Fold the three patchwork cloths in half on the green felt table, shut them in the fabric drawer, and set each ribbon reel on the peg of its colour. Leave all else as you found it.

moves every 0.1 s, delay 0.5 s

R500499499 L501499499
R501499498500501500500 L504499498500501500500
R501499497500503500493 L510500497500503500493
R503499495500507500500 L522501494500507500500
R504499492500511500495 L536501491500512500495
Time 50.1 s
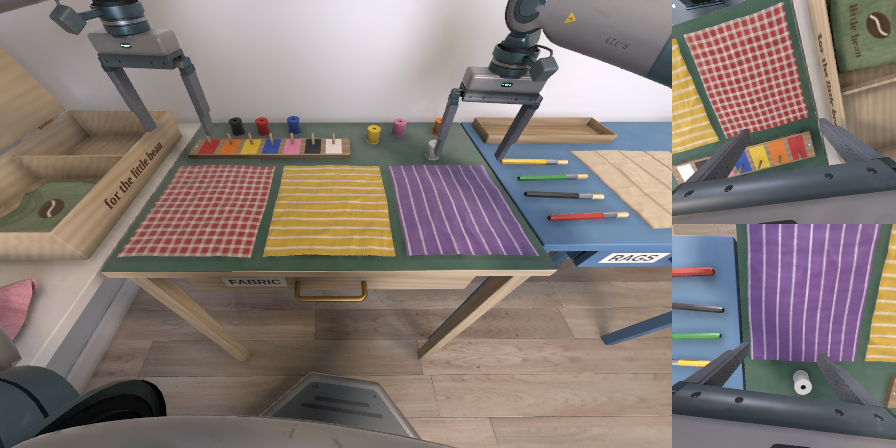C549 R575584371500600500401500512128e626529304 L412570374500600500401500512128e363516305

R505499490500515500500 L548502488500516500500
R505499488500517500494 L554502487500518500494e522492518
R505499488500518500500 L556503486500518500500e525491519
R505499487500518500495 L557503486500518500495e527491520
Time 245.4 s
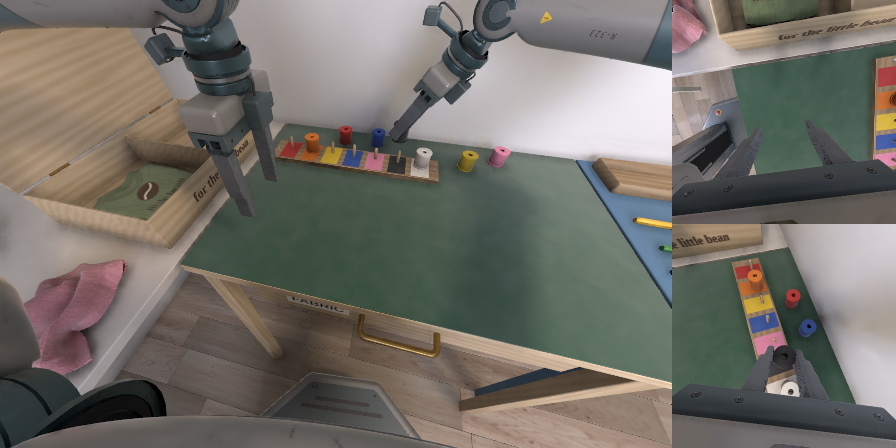C549 R536578383463588529563500578037e623521304 L465573325500600500524500597080e381510318

hold
hold
hold
R499499499
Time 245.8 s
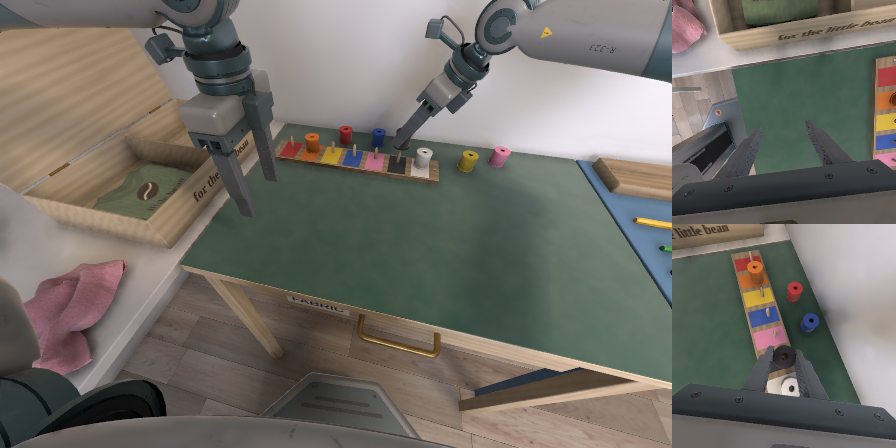C549 R537581383463588529563500578037e623522304 L465573325500600500524500597080e381510318

Re498498501
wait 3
R500501499
R500504500
R500507499
R500509499
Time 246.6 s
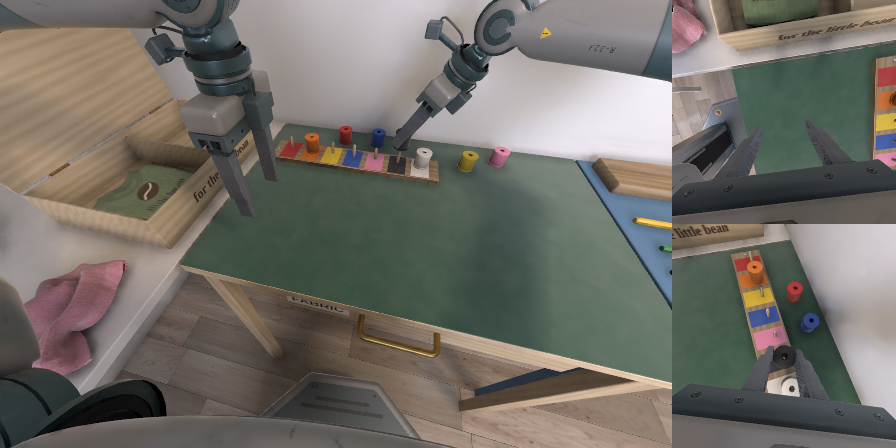C549 R537581383463588529563500578037e623521304 L465574325500600500524500597080e381510318

R500510499
R500510499
R500510499
R500510499
R500511499
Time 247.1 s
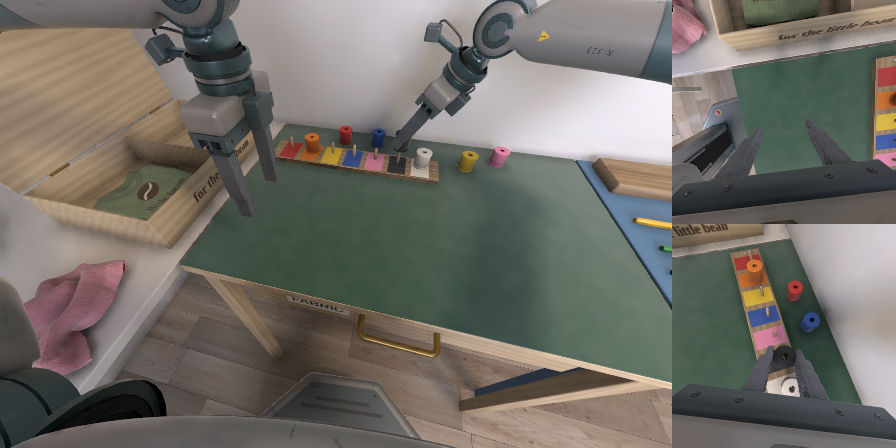C549 R537583383464588529563500578037e623522304 L465574325500600500524500597080e381510318

R500511499
R500510499
R500508499
R500506499
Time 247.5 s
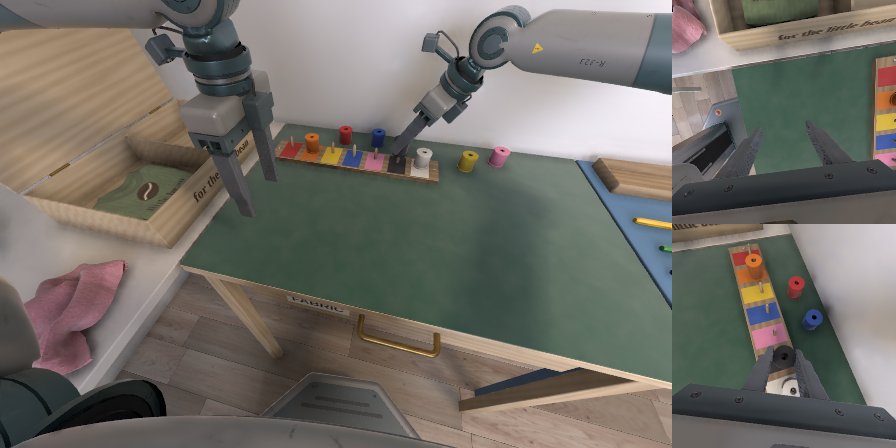C549 R536586383463588529563500578037e623524305 L465574325500600500524500597080e381510318

R500504499
R500502499
hold
hold
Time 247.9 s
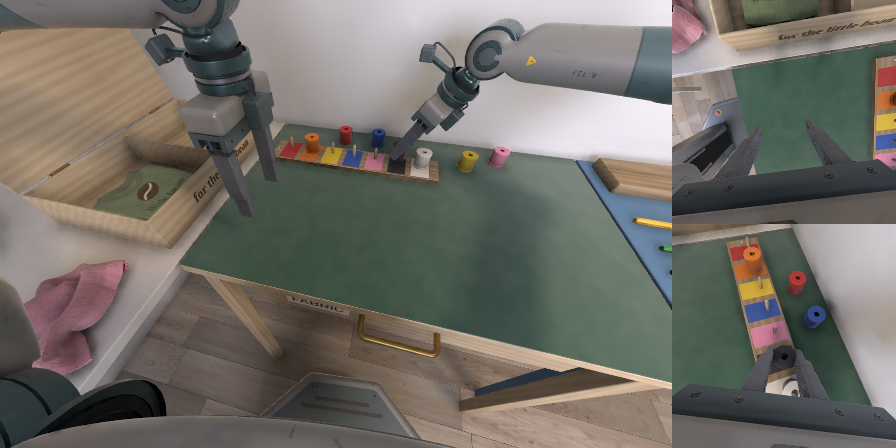C549 R536590383463588529563500578037e623526305 L465574325500600500524500597080e381510318

hold
R500499499501500500513
hold
hold
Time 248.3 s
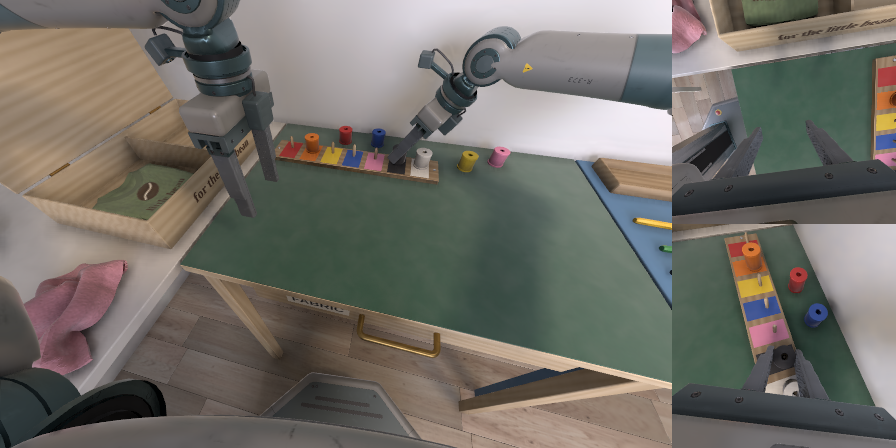C549 R536592383463588529563500578037e623527305 L465574325500600500524500597080e381510318

hold
hold
hold
R500493499
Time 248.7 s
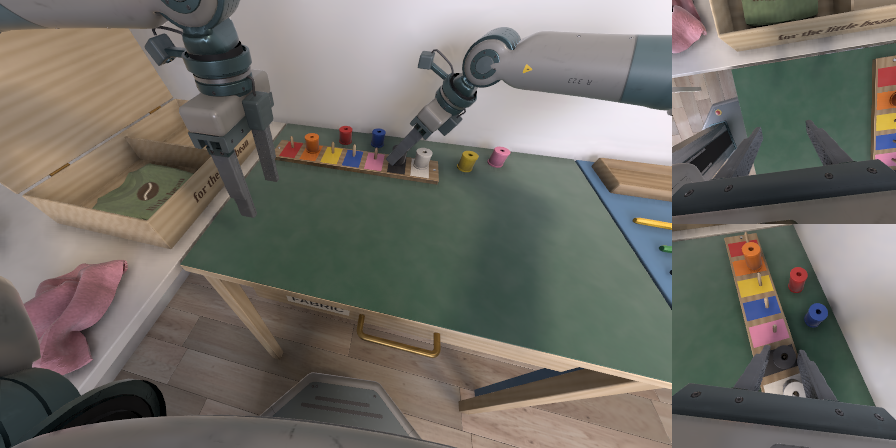C549 R536592383463588530563500578050e624527305 L465574325500600500524500597080e381510318

R500485499
R500470499
R502460499500502500500e496481496
R514461500500504500500e502481491
R530469501500507500503
R546483502500508500500
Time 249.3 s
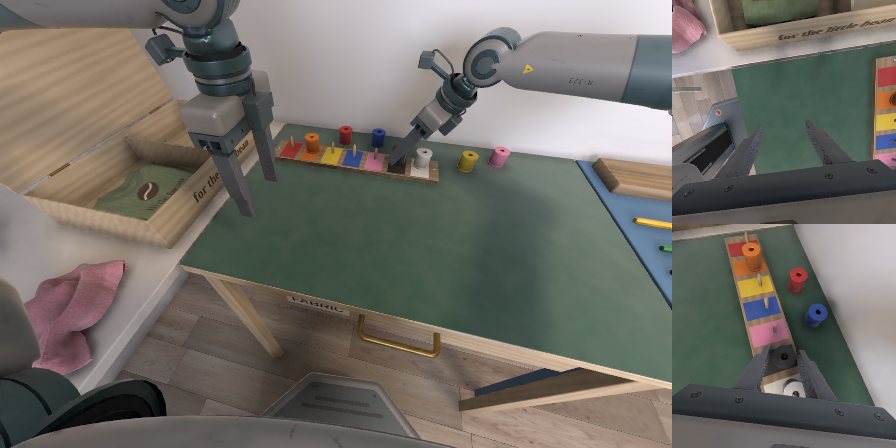C549 R537589383463588530563500578050e624526305 L465574325500600500524500597080e381510318

R554493502500508500500
R557498502500508500500
R558500502500508500500
R558500501500508500500e522506479
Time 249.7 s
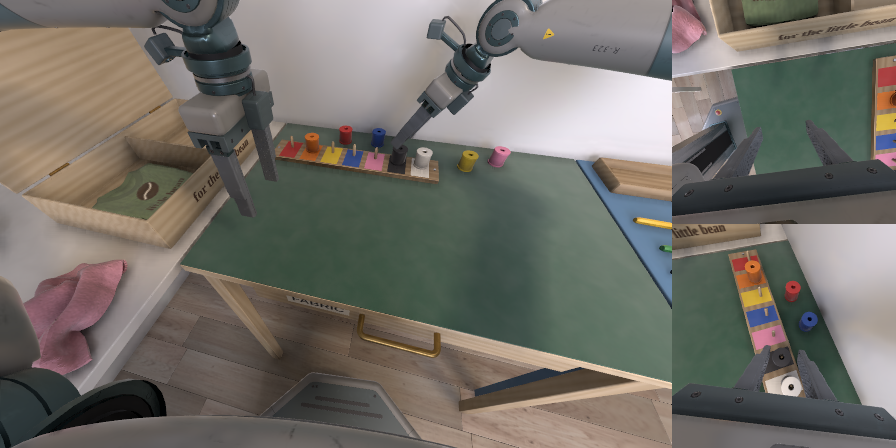C549 R542577383465588532567500575053e625520302 L465573325500600500524500597080e381510318

R558500501500508500503
R558499501500508500500
R558500502500508500500
R558500502500508499500
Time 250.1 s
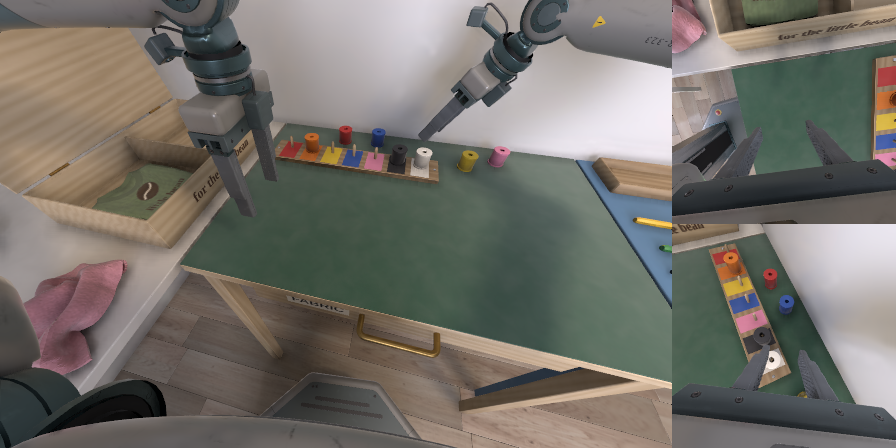C549 R561577384468588535573500568053e633522294 L465573325500600500524500597080e381510318

R558501502500508499500
R556505501500508499500e513508484
R551512501500508500500e511508487
R538526501500506500500
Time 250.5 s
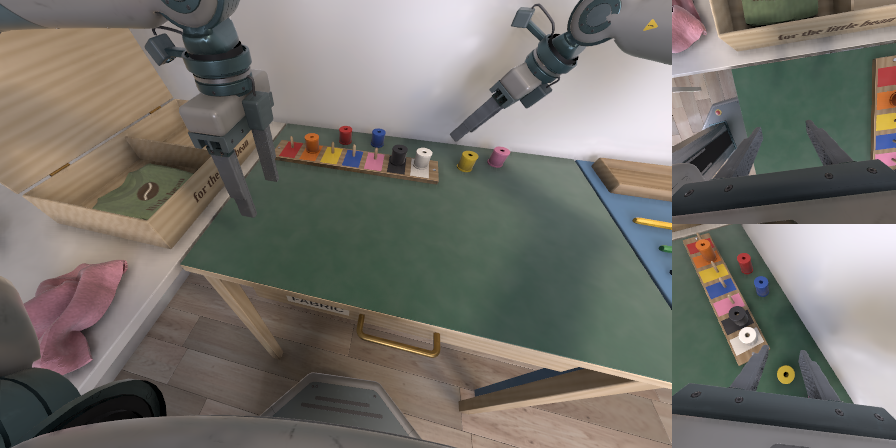C549 R581577385471588538579500561056e641524286 L465574325500600500524500597080e381510319

R522536500
R509537500
R502528499
R499518499
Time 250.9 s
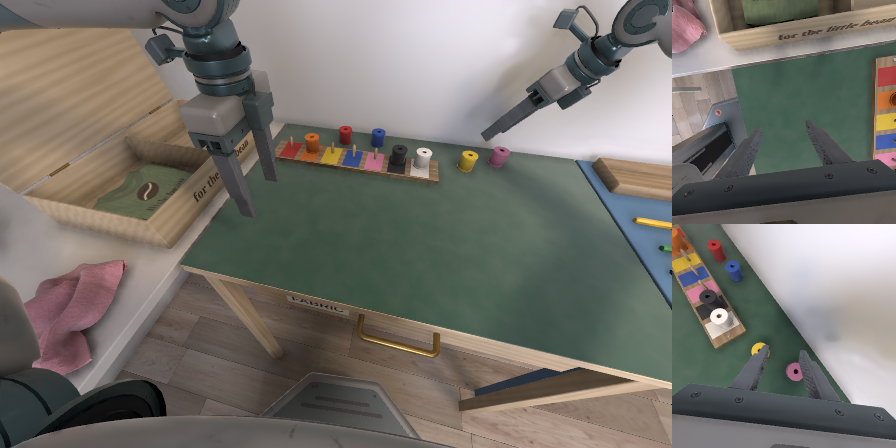C549 R599580386475588540585500553056e646527280 L465573325500600500524500597080e381510319

R499513499
R499510499
R499507499
hold
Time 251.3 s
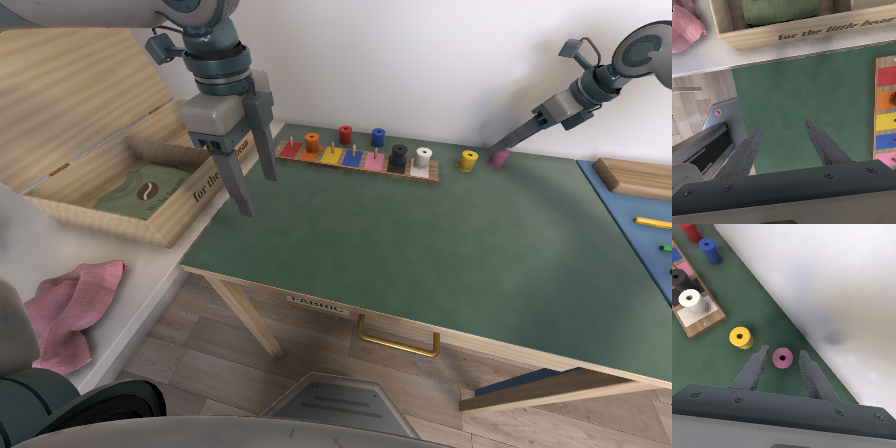C549 R603591386475588540585500552056e648532278 L465573325500600500524500597080e381510318

hold
hold
R500498499500500500496
hold
